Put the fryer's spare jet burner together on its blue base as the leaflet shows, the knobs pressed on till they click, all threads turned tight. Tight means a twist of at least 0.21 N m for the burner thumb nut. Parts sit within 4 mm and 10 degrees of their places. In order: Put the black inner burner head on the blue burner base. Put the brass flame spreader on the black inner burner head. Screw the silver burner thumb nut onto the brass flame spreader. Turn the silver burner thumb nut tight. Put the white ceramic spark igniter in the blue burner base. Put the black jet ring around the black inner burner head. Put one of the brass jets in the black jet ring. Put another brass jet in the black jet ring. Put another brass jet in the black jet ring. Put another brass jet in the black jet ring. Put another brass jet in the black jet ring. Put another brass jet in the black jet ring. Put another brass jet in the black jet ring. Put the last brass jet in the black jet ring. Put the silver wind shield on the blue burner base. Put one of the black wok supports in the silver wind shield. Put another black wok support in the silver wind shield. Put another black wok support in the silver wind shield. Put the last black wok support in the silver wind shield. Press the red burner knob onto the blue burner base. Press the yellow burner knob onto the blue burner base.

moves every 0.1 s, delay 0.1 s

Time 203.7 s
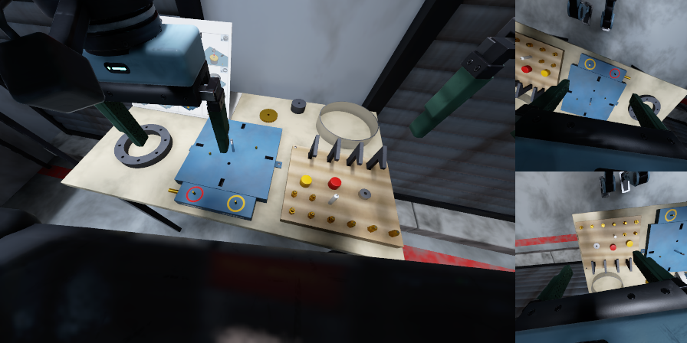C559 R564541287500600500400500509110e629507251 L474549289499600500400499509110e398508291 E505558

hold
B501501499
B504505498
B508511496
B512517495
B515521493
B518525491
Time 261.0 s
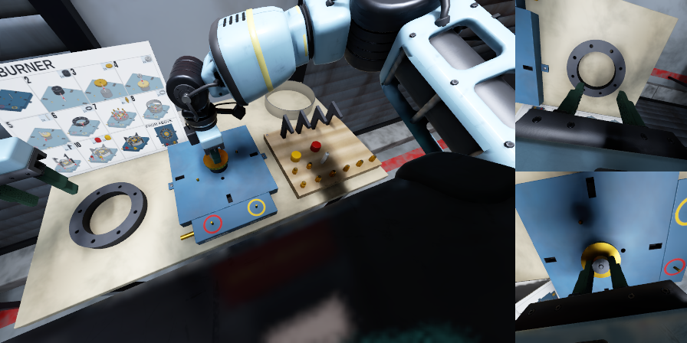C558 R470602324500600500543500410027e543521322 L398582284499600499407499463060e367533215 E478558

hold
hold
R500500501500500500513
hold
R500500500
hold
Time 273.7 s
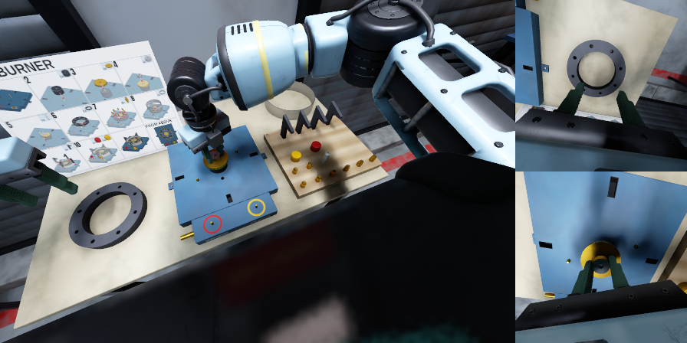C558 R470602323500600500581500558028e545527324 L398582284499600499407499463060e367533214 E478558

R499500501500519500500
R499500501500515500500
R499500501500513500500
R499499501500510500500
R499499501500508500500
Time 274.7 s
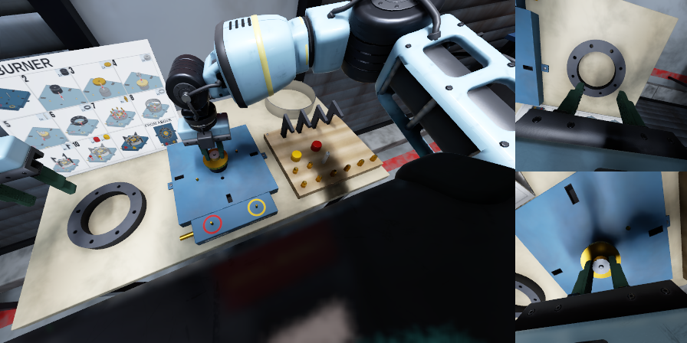C558 R470601323500600499598500517028e545526323 L398581284499600499407499463060e367533214 E478558

R500500500501503500500
R500500500500502500500
R500500500500502500500
R500500500500503500500
R500500500500505500500
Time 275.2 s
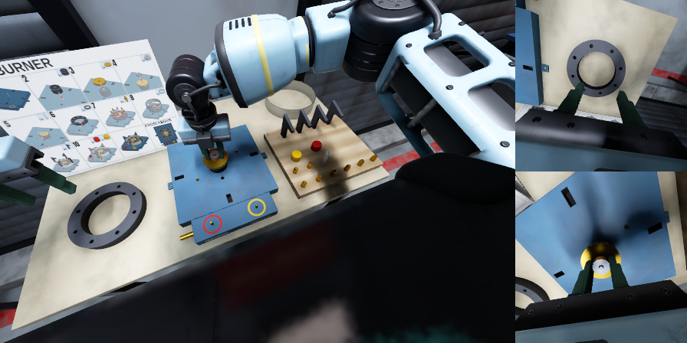C558 R470601323500600500599500513028e545526323 L398581284499600499407499463060e367533214 E478558

R500500500500506500500
R500500500500507500500
R500500500500507500500
R500500500500507500500
R500500500500507500500
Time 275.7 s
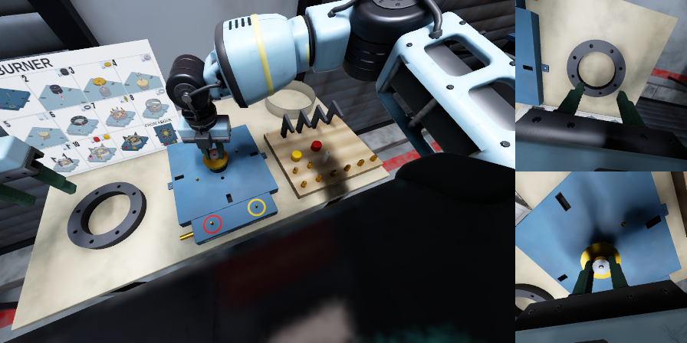C558 R470601324500600500600500501027e545526323 L398581284499600499407499463060e367533214 E478558

R500500500500507500500
R500500500500507500500
R500500500500506500500
R500500500500504500500
R500500500500504500500
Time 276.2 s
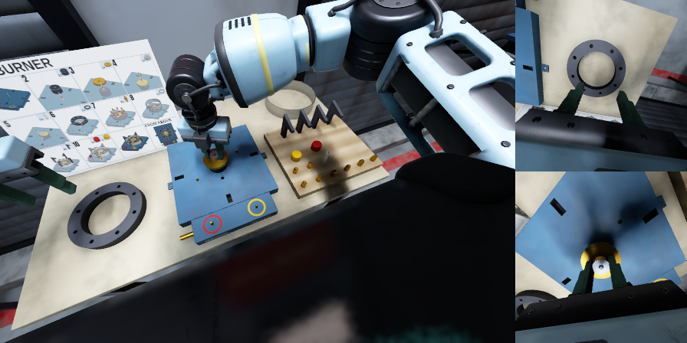C558 R470601323500600500600500491027e545526323 L398581284499600499407499463060e367533214 E478558

R500500500500500500500
hold
hold
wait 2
R500500500500499500513 L500500500500500500524
hold
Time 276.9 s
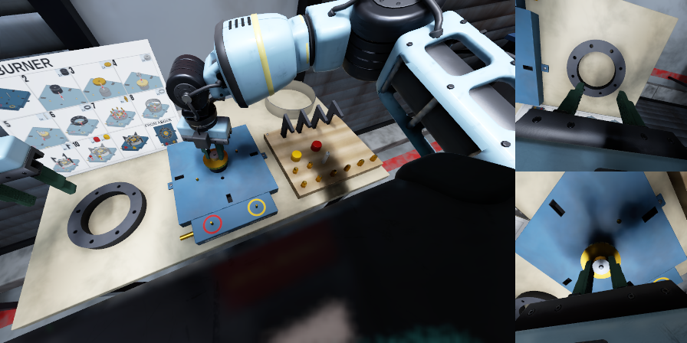C558 R470601323500600500599500490027e545526323 L398581284499600499407499463066e367533214 E478558

hold
hold
hold
R501489500500496500500 L501505502
R503474500500490500500 L502513504
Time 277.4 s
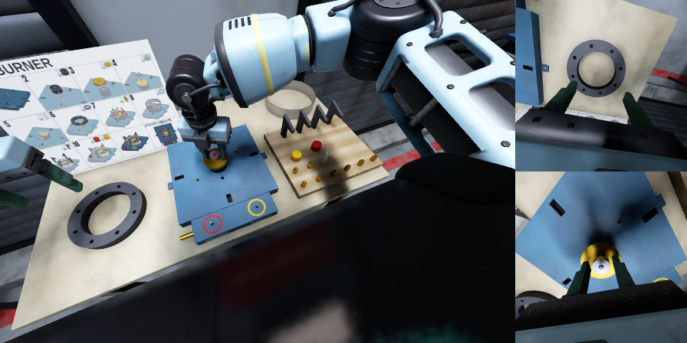C558 R470600323500600500600500493040e545525323 L398582284499600499407499463084e367533215 E478558

R512471501500477500500 L503526505
R525478500500462500500 L504538506
R534488501500455500500 L503543506
R538496502499453500500 L502543505
R540500502499452500500e540502502 L501538502e501513503
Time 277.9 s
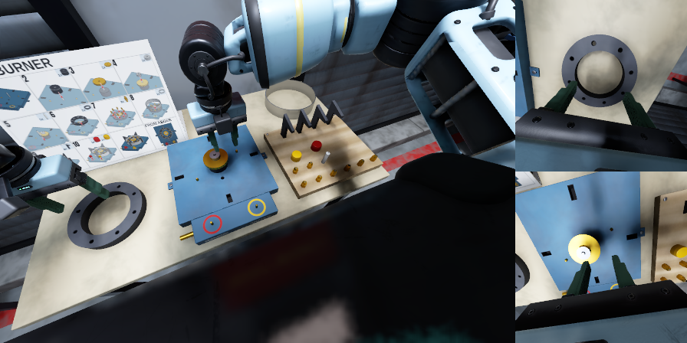C558 R483590324499600500583501556040e560522325 L400601287500600499407499463084e367541218 E478558

R539500502500452501500 L501531500e501508503
R539500501500452500500 L500518500
R540501501500452500500 L500507500
R539500502500452500500e539505494
R540500501500452500500e537505492
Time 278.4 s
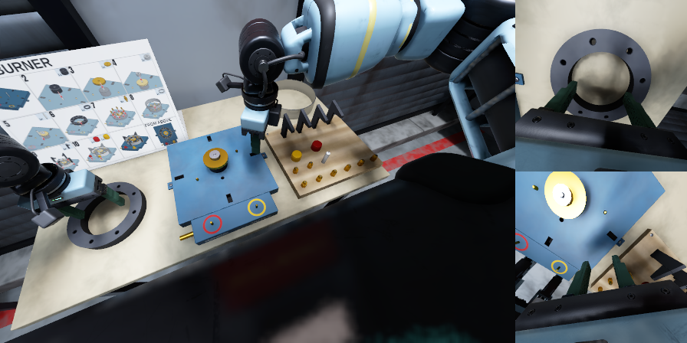C558 R505590325499600499508501600040e583525323 L400610287500600499407500463084e368543219 E478558

R540500501500452500500e538504489
R540501502500452500500
R540501502500452499500
R539498502500452500500
R539501501500452500500e534507482
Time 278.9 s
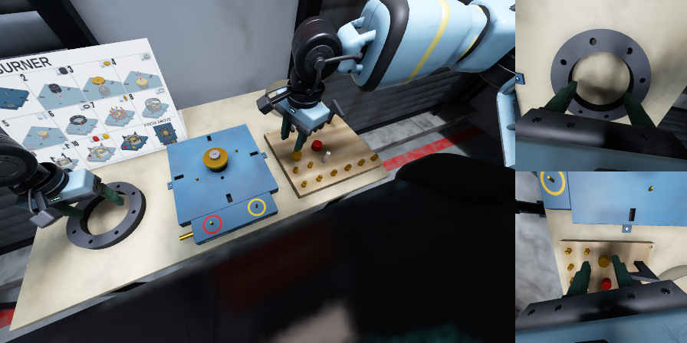C558 R527589326499600499427500568040e604528316 L400609287500600500407500463084e368543218 E478558

R539501501500452500500e535505479
R539503501500452500500e532506478
R538508502500453500500
R533516502500455500500
R527526501500458500500
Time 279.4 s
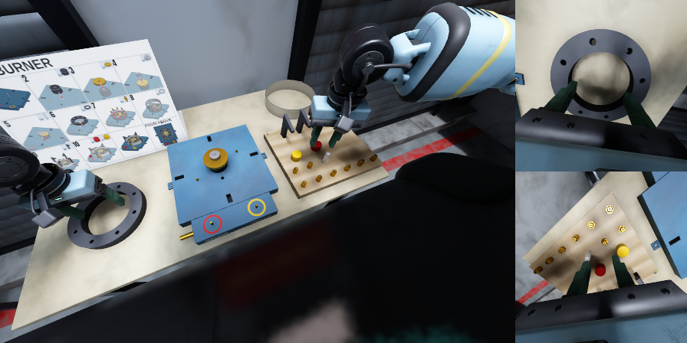C558 R547594327499600499401499487040e621534305 L400610287500600500407500463084e368543219 E478558

R517531501500471500500
R508531501500487500500
R503522501
R501509500
hold
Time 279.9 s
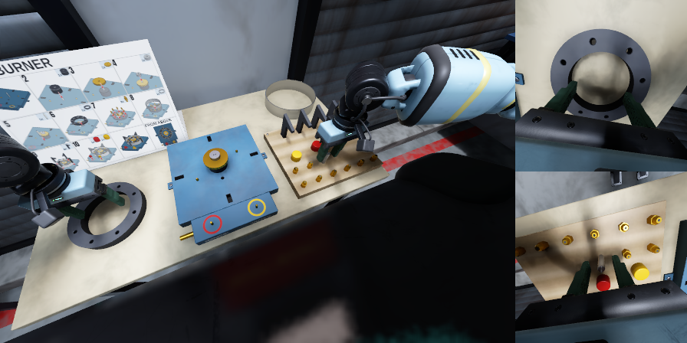C558 R552606327499600498408499461040e624539302 L400610287500600499407499463084e368543219 E478558

hold
hold
hold
R500500500501500500460
hold
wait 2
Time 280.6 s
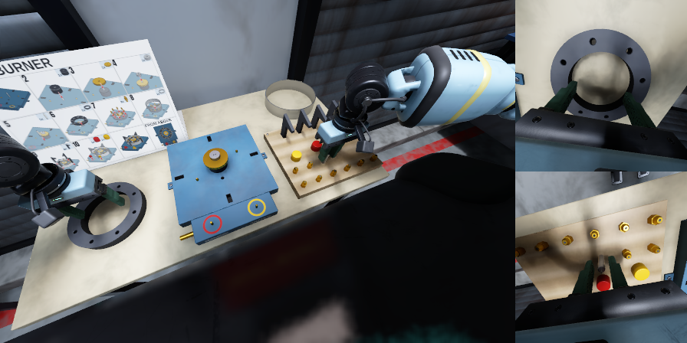C558 R552606327499600499408499461020e624538302 L400610287500600499407499463084e368543219 E478558

hold
hold
R500495500
R499482500e500491500
R494470498
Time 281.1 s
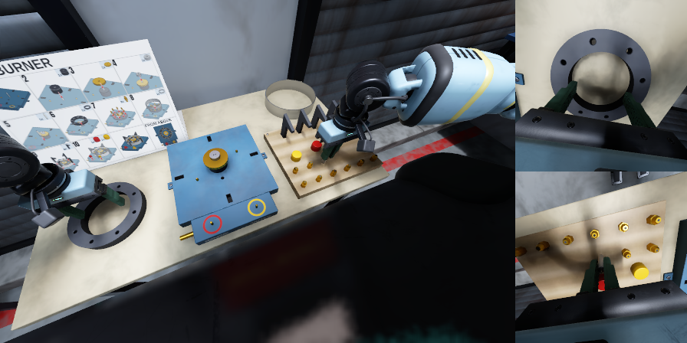C558 R552603327499600499408499462010e624537301 L400610287500600499407499463084e368543219 E478558

R480467495
R466475493
R456489492
R452500492
R450504491500500500500e454493530
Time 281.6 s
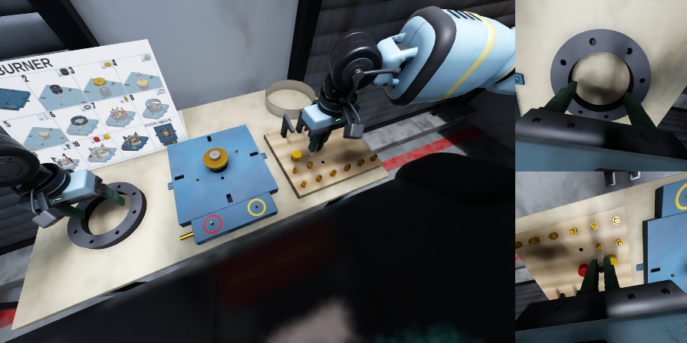C558 R534593324500600499408499462010e610532313 L400610287500600499407499463084e368543219 E478558

R450504490e452492526
R450504490e451494521
R450505491500501500500
R450505491
R450505490
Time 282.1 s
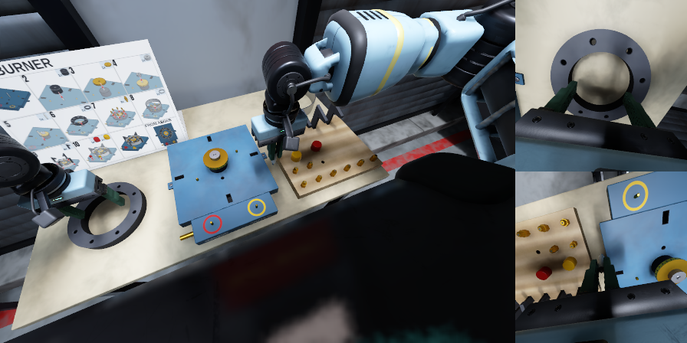C558 R506595318501600499407500463010e582529324 L400610287500600499407499463084e368543219 E478558

R450504490
R450504491e449500504
R451504491e449498500
R455505491e455502498
R467510493
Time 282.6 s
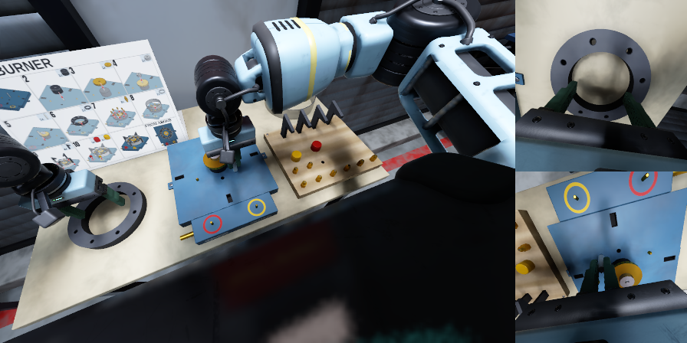C558 R480598313501600499407500463010e555530326 L400610288500600500407499463084e368543219 E478558

R480513496
R492507499501500501500
hold
hold
hold
